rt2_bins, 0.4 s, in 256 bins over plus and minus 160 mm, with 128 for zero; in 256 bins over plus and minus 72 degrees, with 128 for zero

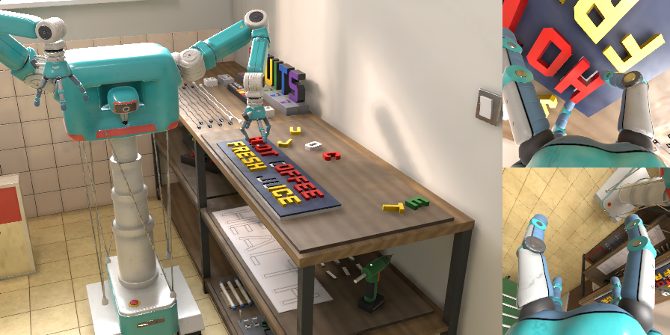R 359 -217 323, 0 0 -100, 0 100 0, 126, tips 0 -73 123, 72 0 123, 0 72 123, -72 0 123. L 227 469 57, 5 0 -100, 0 -100 0, 55, tips 0 34 123, 98 0 106, 0 -35 124, -98 0 106. Base. Camera 2191 -263 844, -86 31 -40, 35 94 -2

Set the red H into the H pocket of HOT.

0 128 128 128 128 128 128 0 128 128 128 128 128 128 128 128 128 128 128 128 128 130 126 129 129 128 173 128 128 128 128 128 128 128 128 128 128 128 128 128 128 128
